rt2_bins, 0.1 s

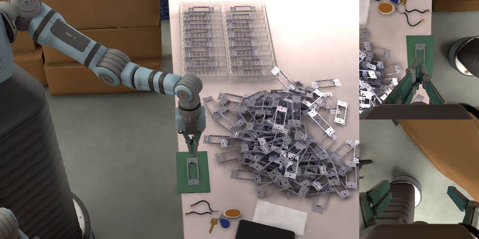R 454 -212 61, 0 0 -100, 0 -100 0, 120. L 540 363 112, 11 -4 -99, -72 -69 -5, 0. Camera 1237 -452 1420, -45 50 -74, 74 67 -1

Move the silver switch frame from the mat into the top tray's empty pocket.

0 128 128 121 128 128 128 0 128 128 121 128 128 128 255
